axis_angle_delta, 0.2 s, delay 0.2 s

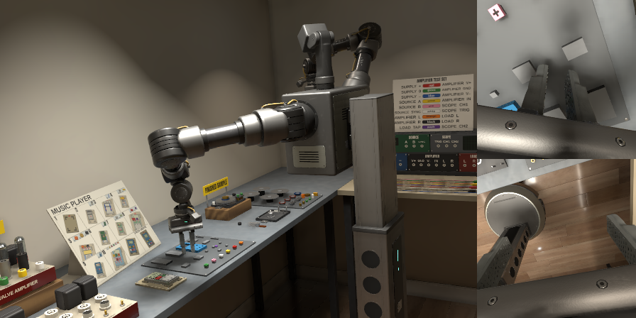R 305 -465 436, 0 0 -100, 0 -100 0, 110. L 439 367 51, 0 0 -100, 61 79 0, 21. Base. Camera -643 1602 623, 55 -82 -16, -83 -55 -9

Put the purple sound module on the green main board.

right position: 0.0 0.0 0.0
left position: 0.7 -12.3 -0.1; rotation: -0.01 0.01 -1.00 26.3
base: 0.0 0.0 0.0
